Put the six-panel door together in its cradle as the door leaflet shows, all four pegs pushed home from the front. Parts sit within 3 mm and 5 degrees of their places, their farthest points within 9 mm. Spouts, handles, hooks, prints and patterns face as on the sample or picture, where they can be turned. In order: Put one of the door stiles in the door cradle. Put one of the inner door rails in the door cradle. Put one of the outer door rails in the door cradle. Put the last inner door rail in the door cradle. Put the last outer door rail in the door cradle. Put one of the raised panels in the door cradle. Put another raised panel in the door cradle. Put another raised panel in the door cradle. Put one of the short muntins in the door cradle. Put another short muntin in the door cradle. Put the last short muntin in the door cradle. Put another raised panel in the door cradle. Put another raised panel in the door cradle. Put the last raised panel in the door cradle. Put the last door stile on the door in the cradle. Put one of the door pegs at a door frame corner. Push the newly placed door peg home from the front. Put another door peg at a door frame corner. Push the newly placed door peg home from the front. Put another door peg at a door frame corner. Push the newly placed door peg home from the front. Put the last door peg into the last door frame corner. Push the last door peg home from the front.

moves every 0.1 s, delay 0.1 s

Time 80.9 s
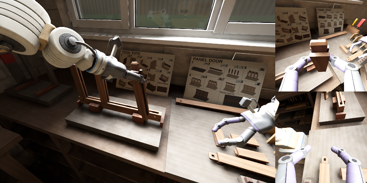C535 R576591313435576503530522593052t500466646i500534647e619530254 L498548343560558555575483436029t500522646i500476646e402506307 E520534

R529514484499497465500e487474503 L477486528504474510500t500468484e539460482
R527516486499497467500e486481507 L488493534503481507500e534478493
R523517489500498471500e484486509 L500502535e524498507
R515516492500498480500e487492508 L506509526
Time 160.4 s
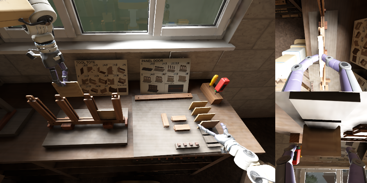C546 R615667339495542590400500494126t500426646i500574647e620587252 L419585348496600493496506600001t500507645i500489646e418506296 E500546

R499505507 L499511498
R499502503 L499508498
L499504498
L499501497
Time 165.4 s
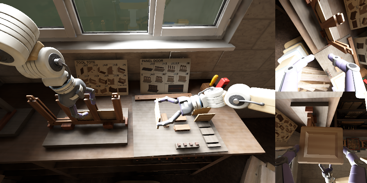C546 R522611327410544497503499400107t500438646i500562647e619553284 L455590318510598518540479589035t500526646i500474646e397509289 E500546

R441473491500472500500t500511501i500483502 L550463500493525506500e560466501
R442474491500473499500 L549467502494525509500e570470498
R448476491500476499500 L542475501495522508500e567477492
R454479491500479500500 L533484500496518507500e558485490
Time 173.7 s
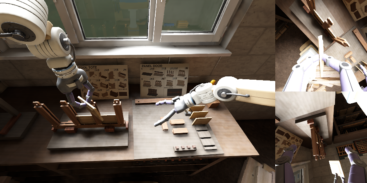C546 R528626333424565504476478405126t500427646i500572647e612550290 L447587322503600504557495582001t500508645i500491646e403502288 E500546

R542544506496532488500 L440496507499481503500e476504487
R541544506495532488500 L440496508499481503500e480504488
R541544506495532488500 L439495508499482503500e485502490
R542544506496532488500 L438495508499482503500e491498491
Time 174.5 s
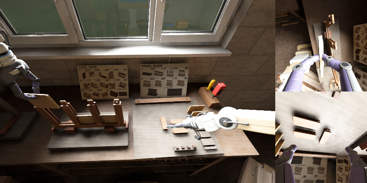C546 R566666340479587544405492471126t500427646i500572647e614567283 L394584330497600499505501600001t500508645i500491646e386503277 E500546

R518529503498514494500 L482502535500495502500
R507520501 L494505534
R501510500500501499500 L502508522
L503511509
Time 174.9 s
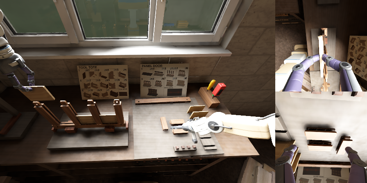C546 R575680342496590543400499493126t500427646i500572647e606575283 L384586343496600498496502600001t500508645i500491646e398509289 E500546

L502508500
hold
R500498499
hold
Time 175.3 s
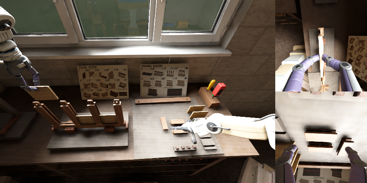C546 R575681342497590543400500493126t500427646i500572647e606576284 L385590346495600499496501600001t500508645i500491646e400512292 E500546

hold
hold
hold
R500498499 L502498496
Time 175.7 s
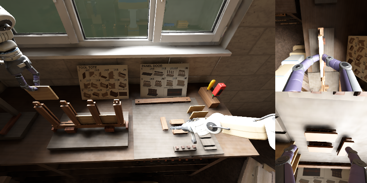C546 R575681342497590543400500493126t500427646i500572647e605576283 L385590346495600499496501600001t500508645i500491646e400512292 E500546

hold
hold
L501499497
hold
R501501499 L500501497499499500500
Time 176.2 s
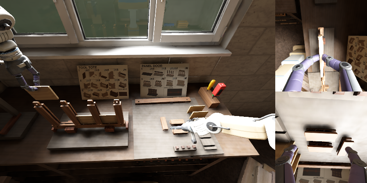C546 R575681342497590543400500493126t500427646i500572647e605576284 L385590346495600499496501600001t500508645i500491646e400512292 E500546

R502508499 L498505498498499500500e516520515
R502516498500501500500 L499509499497499500500e520526518
R503522499 L501512499
R502524498 L501513498i500544465
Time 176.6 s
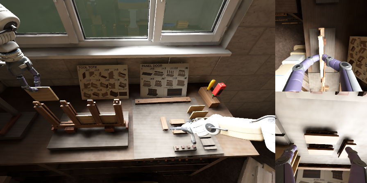C546 R576684342497590543400500494126t500427646i500572647e603578283 L384592346495600496495504600001t500508645i500491646e404517296 E500546

R502519498 L501516496
R501512498 L500516495
R501504498 L501513496
L501510497
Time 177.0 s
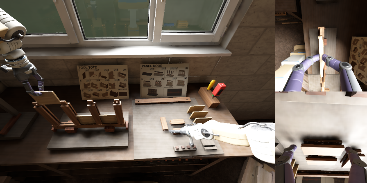C546 R576694342497590543400500494126t500427646i500572647e596585282 L384599346495600495495505600001t500508645i500491646e402521296 E500546

L501507496
L502503496
R500498499
hold
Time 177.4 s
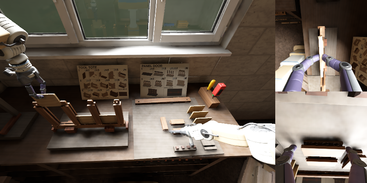C546 R577694342497590543400500494126t500427646i500572647e595585281 L384603346495600495495505600001t500508645i500491646e401523296 E500546

L501498497
hold
hold
hold
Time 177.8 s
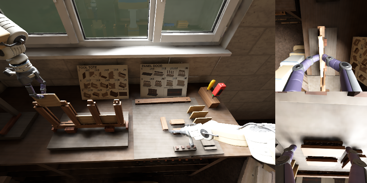C546 R577694342497590543400500494126t500427646i500572647e595585282 L384603346495600495495504600001t500508645i500491646e401523296 E500546

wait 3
Rt500510500i500491500 L501504496t500472483i500542468
R499499498t500505501i500496501 L501512496t500478488i500535476
Rt500506502i500491503 L501523496t500482492i500529482
R498498499t500501500i500503500 L501532496t500485493i500525485
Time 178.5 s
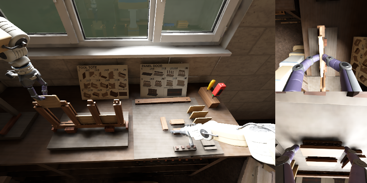C546 R576694342497590543400500494117t500434647i500567647e595585282 L384607346495600495495504600001t500508645i500491646e400525296 E500546

Rt500501499i500503499 L501537496t500487494i500522487
R499498499t500501498i500505498 L500540496501500500500t500488495i500520489
Rt500502499 L500540495506501500500t500489495i500519490
R500498498t500500501i500499500 L500538495511501500500t500490496i500518491
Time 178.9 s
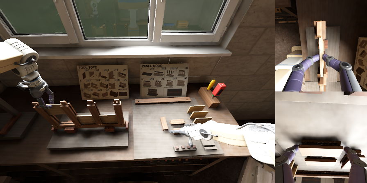C546 R576694342497590543400500494117t500436646i500569647e595585281 L384625345495600496495503600002t500509646i500490646e399534297 E500546

Rt500504501i500492502 L500535495517501501500i500517492
Rt500507502i500486503 L501534495520500501500t500491496i500516492
Rt500509501i500486503 L501531495518500500500i500515493
Ri500489502 L501529496514500500500i500514493
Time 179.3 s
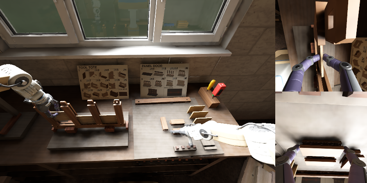C546 R576694342498590543400500494108t500439647i500563648e595585282 L385641345494598520496480598003t500510647i500491646e383541286 E500546

Rt500507501 L501524498508500500500i500513494
Rt500507501i500489502 L501518499
Rt500508501i500488502 L501512499
L501507499
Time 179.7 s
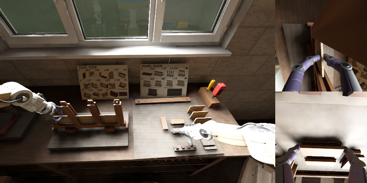C546 R576694342498590543400500494108t500439647i500563648e595586282 L385652345494596529496471596003t500511647i500491646e380548282 E500546

Li500512495
hold
hold
R500492499t500512501i500482502 L500501498t500492497i500508497
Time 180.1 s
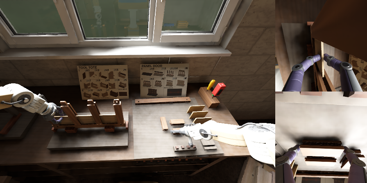C546 R575694342497590543400500494107t500439647i500563648e594586282 L385653345494595529496471596003t500511647i500491645e380550283 E500546

R500484499t500524500i500464500 L500500497t500497499i500503499
R500473499500500501500t500536498i500446495 L500500496t500501500i500499500
R498464498499501502500t500535498e523475508 L500499496t500503500i500497500
R487461496494504506500t500533498i500449496 Lt500505499i500495500
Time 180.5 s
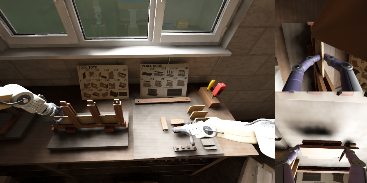C546 R575686342497590543400499494105t500441647i500562648e601581283 L385653344494595529496471596006t500513647i500491645e380549282 E500546

R474462493489507510500t500531499i500453497 L500497497t500517499i500482501
R462466491484510515500t500528500i500457499 L501492496t500526497i500477501
R453466490480513518500t500525500i500462500 L502485494t500517499
R451467489479514519500t500522500i500466500 L502476490t500506499
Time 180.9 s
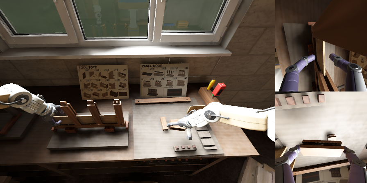C546 R562671339485595528402482508105t500441647i500562648e605572287 L385651343494595529496471596045t500534646i500473646e379549281 E500546

R450467488478514520500t500520501i500469501 L502470483t500499501
R450467487478514521500t500519501i500470501 L503471469i500498500
R450467487478514521500t500518501i500472502 L505477458t500499500
R449467487478514521500t500517501i500474502e479498510 L512478452500503501500t500499500
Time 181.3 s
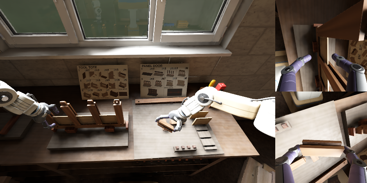C546 R540657334461592504415462537106t500440647i500563648e599569291 L386640333494595530496470595053t500536646i500466646e372542273 E500546

R450468487479514520500e480500508 L522477453500508502500
R452469488479513520500 L538479466500514503500
R452469487479514520500t500518501i500473502 L553481481500518505500
R453470488480514520500 L560484491500521506500
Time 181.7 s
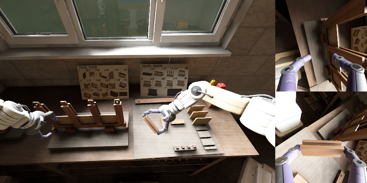C546 R517643329434574488439457566106t500440647i500563648e592570295 L399631318495595532512469594053t500535646i500466646e365538263 E500546

R454471488480513520500i500472502 L561484496501522505500
R458473488482512518500 L560484495501522505500
R464476488485510515500 L561483494501522505500e546485547
R475483490490507511500 L561484495501521505500
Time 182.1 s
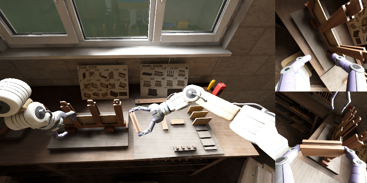C546 R497631324415550484464466587106t500440647i500563648e587577291 L424625315498594535544469584053t500535646i500466646e377535280 E500546

R486489494494505507500 L562484495502522505500
R495494497497502504500 L561484495502522505500e564478531
L560483495501521505500e565476523
L560484495501521505500e561479514
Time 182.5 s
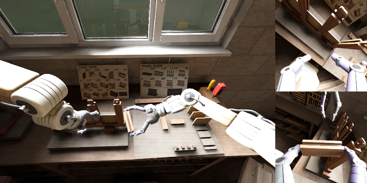C546 R491627322410540485472471592106t500440647i500563648e585582289 L450618314502593538571472564053t500535646i500466646e402526297 E500546

L560484495502522505500e559478506
L558484495502522505500e554480500
L554485495501520505500
L545490497501516504500
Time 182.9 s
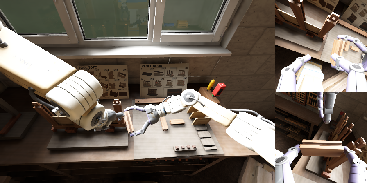C546 R491627322410540485472471592106t500440647i500563648e584582289 L476612312506592538590478538053t500535646i500466646e429517301 E500546

L533495499501512502500
L518503501500507500500
L507508502500503500500
L500506502
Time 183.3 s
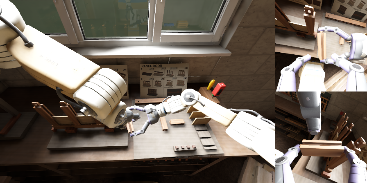C546 R491627322410540485472471592106t500440647i500563648e584582289 L488611313509592537596482523053t500535646i500466646e440516300 E500546

L499502500
hold
hold
hold
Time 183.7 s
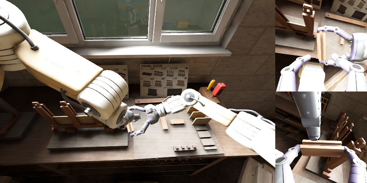C546 R491627322410540485472471592106t500440647i500563648e584582289 L489613314509592538596481523053t500535646i500466646e441518300 E500546

hold
L498499499
R498498498 L497499500
hold
hold
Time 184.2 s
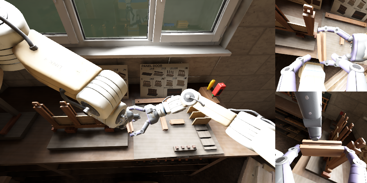C546 R490627322410540485472471592106t500440647i500563648e584582289 L488613314509592538596481523053t500535646i500466646e441518301 E500546

hold
L500503501t500495500i500505500
L501509504
L502517508t500495500
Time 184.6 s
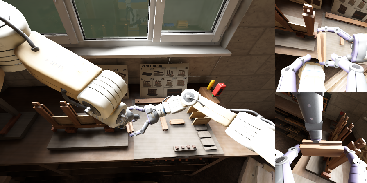C546 R490627322410540485472471592106t500440647i500563648e584582289 L488614315509592538596481523048t500533646i500468646e441519301 E500546

L503523510500500499500t500495500i500505500
L503520508t500495500i500505500
L501512505t500495500
L500505501t500495500i500504500
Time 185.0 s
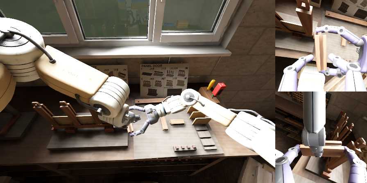C546 R490627322410540485472471592106t500440647i500563648e584582288 L490623319509592537595481523036t500526646i500473646e441526302 E500546

L499501499t500495500i500504500
Lt500495500i500504500
Lt500495500i500504500
Lt500499500i500504500
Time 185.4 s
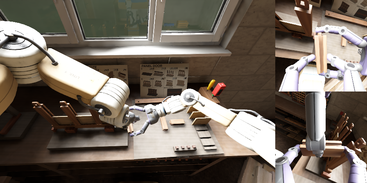C546 R490627322410540485472471592106t500440647i500563648e584582289 L490624319510592537595481523026t500521646i500478646e441528303 E500546

Lt500501500i500504500
Lt500493498i500508498
Lt500479491i500525489
Lt500468484i500539477
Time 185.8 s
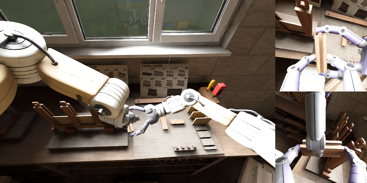C546 R490627322410540485472471592106t500440647i500563648e584582289 L490624319510592537595481523024t500521646i500480647e441528302 E500546

Lt500467481i500544471
Lt500468482
Li500545471
R500499498 L499499498t500469483
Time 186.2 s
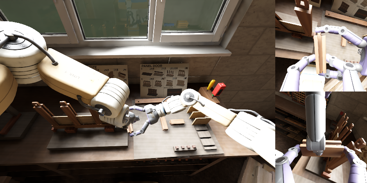C546 R490627322410540485472471592106t500440647i500563648e584582289 L490624319510592538595481523019t500516645i500481646e441528302 E500546

R500503498e498504501 L499503498e498507501
R500510499e496513500 L499510498e495519502
R500517499e494521500 L499517499e494529502
R500523499e493524500 L499523499e494534502
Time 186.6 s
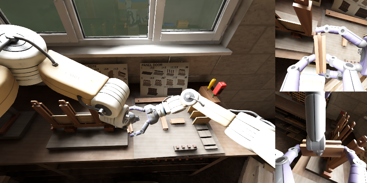C546 R490627322410540485472471592106t500440647i500563648e584581288 L490624319510592538595481523019t500517645i500481646e440528303 E500546

R499527498e492525500 L499527498e495537502
R499524498e493523500 L499524498e495534502
R500519499e495521501 L499519498e496528501
R500519498e496521501 L499519498e496528501
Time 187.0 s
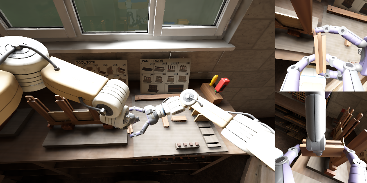C546 R490629322410540485472471592106t500440647i500563648e581583287 L490626319510592537595481523019t500517645i500481646e439533303 E500546

R500520499e495521501 L499520498e496529501
R500517499e496521501 L499517498e496527501
R500511498e498519500 L499511498e496522501
Re498509501 Le497512500
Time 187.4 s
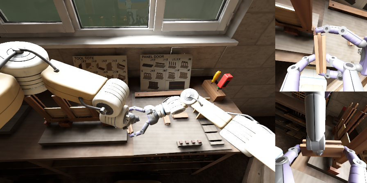C546 R490628322410540485472471592106t500440647i500563648e580584287 L490625319510592538595481523019t500517645i500481646e438536304 E500546

R500498499
hold
hold
hold
Rt500513501i500482502
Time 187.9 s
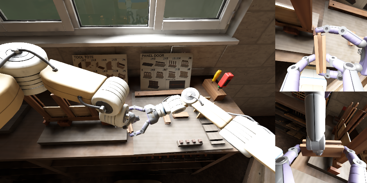C546 R490627322410540485472471592106t500440647i500563648e580585287 L490624319510592538595480523019t500517645i500481646e437537304 E500546

Rt500503501i500496501
Rt500498500i500502500
Rt500497500i500504500
Rt500493500i500506500
Rt500491500i500506500
Ri500502499
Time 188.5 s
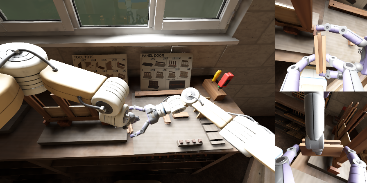C546 R491627322410540485472471592116t500435646i500567648e580585287 L490624319510592538595481523019t500516645i500481646e437537304 E500546

Rt500498499
Rt500501500
hold
R501498498i500501500
R505496499
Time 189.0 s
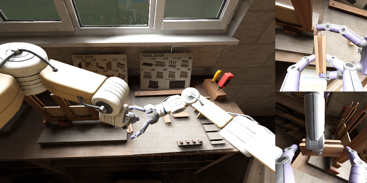C546 R491627322410540485472471592123t500430646i500569647e580585287 L490624319510592538595481523019t500516645i500481646e437537304 E500546

R511493500
R520489501
R524487502 L499497499500499500500
R520489501 L497493500500496499500
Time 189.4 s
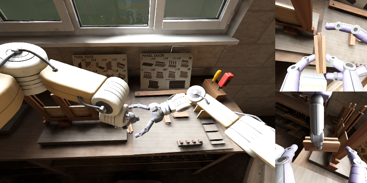C546 R497624323410541486472471592124t500430646i500570647e584584286 L490624319510592537595481523019t500516645i500481646e437537304 E500546

R511493500500500500500 L492487502499492498500e495486500
R504496499 L486479505498485497500e493473499
L481471507497479496500e492462496
L476463509496473495500e489453492
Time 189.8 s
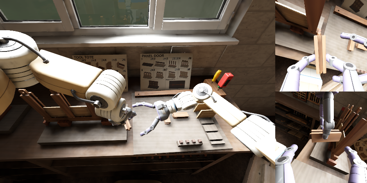C546 R502622324410540486472471592124t500430646i500570647e588583286 L485618321507593537589478539019t500516645i500481646e435531304 E500546

L473458510496469495500t500470484i500545470e485453489
L473457511496468494500e484457486
L472457511495468494500e481464485
L473457511495468494500e482468484
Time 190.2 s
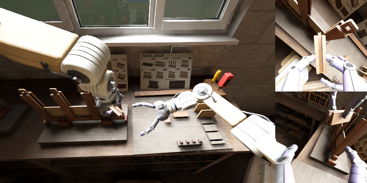C546 R502622324410540485472471592124t500430646i500570647e588583286 L474600326499595532560475576019t500516645i500481646e429511299 E500546

L473457512496468494500e484472484
L472457512496469495500e487473483
L474461515496471495500e493479485
L480471525497478496500
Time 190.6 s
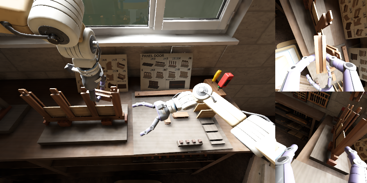C546 R502622324410540485472471592124t500430646i500570647e588583286 L462582332494597524516477596019t500516645i500481646e422498291 E500546

L487483534498485498500
L493496535499493499500
L498506527
L499511514
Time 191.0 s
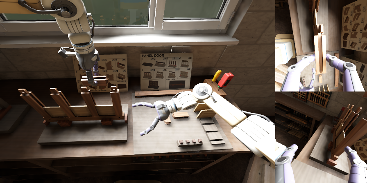C546 R502622324410540485472471592124t500430646i500570647e588583286 L457577346494598519496481598019t500516645i500481646e425497291 E500546

L499512503
hold
L500501498501500500500
hold
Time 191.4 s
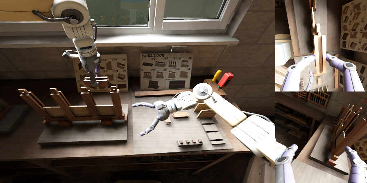C546 R502622323410540486472471592124t500430646i500570647e589583286 L457581348493598520497480598019t500516645i500481646e426500293 E500546

hold
hold
R503500500499503499500t500502500i500498500 L499505499495500500500
R507503502498507499500t500512500i500489500 L498511500491500499500
R513507505496514499500i500489500 L499513501491501499500
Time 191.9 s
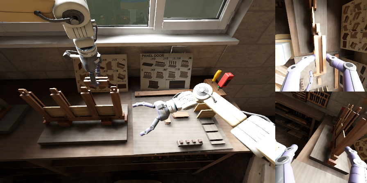C546 R502622324410541486473471592124t500430646i500570647e589584285 L457581348493598519497480598019t500516645i500481646e428501294 E500546

R518510508494520498500t500509499i500490499 L500514500494501499500
R524512511493526497500t500505499i500490499e522519467 L500516498497500500500
R526514513492530497500t500504500i500489500 L499518497
R527515514491531497500t500505500i500488500 L499516497
